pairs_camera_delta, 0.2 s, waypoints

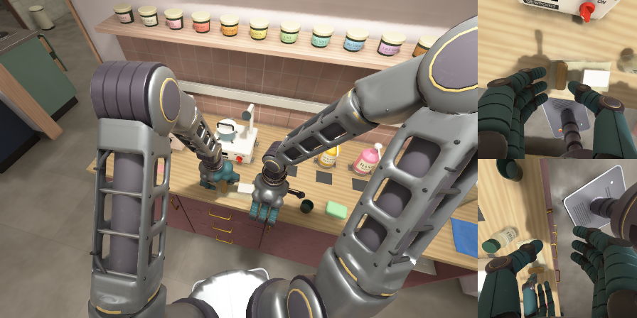R 118 204 929, 0 60 80, -34 75 -57, 70, tips 0 -50 232, 37 48 235, 0 48 235, -37 48 234. L -90 112 1105, 5 41 91, 99 7 -9, 50, tips 0 41 232, 37 -38 234, 0 -38 234, -37 -37 235. Camera 1057, 0 -60 -80

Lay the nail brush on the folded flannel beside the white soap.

R: position x=+0 y=+0 z=+0 rotation rx=+0.1 ry=+0.0 rz=+0.0 grip=+1 thumb thumb_x=+0 thumb_y=-1 thumb_z=+0 index index_x=+0 index_y=+0 index_z=+0 middle middle_x=+0 middle_y=+0 middle_z=+0 ring ring_x=+0 ring_y=+1 ring_z=+0 | L: position x=-38 y=-12 z=-30 rotation rx=-3.1 ry=-4.0 rz=-4.5 grip=+1 thumb thumb_x=+0 thumb_y=+0 thumb_z=+0 index index_x=+0 index_y=+0 index_z=+0 middle middle_x=+0 middle_y=+1 middle_z=+0 ring ring_x=+0 ring_y=+0 ring_z=+0
